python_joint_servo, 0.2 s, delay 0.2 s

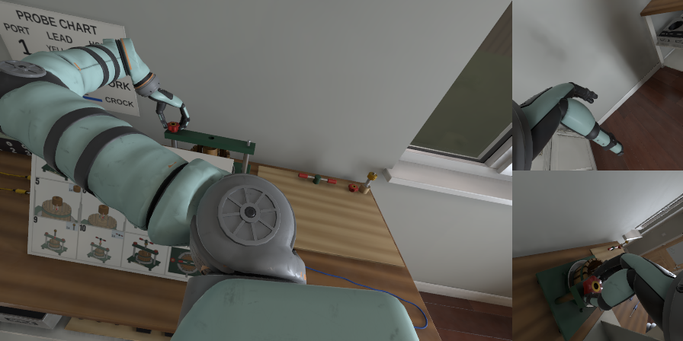R joints 106 35 111 75 -111 -91 104, 331 -657 1005, 0 0 -100, -93 -38 0, 27, tips 11 19 104, 19 58 105, 3 58 105. L joints -15 92 49 125 115 -93 62, 396 396 1072, 0 0 -100, -100 0 0, 81, tips 13 10 103, 18 -89 104, 3 -89 105. Torso joints 210. Base. Head -85 38. Camera 88 -87 1344, -3 -78 -62, -98 -9 17
right.servo_j([1.851, 0.610, 1.942, 1.303, -1.940, -1.587, 1.821])
right.gripper.move(0.027)
right.move_thumb(0.011, 0.019, 0.104)
right.move_index(0.019, 0.058, 0.105)
right.move_middle(0.003, 0.058, 0.105)
left.servo_j([-0.267, 1.600, 0.863, 2.186, 2.004, -1.625, 1.078])
left.gripper.move(0.081)
left.move_thumb(0.013, 0.010, 0.103)
left.move_index(0.018, -0.089, 0.104)
left.move_middle(0.003, -0.089, 0.105)
torso.move(0.210)
base.move(0.000, 0.000, 0.000)
head.move(-1.483, 0.663)

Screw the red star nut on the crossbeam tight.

right.servo_j([1.846, 0.644, 1.954, 1.245, -1.927, -1.686, 1.969])
right.gripper.move(0.011)
right.move_thumb(0.023, 0.060, 0.082)
right.move_index(0.016, 0.031, 0.094)
right.move_middle(0.004, 0.044, 0.099)
left.servo_j([-0.267, 1.597, 0.864, 2.186, 2.005, -1.627, 1.077])
head.move(-1.482, 0.663)
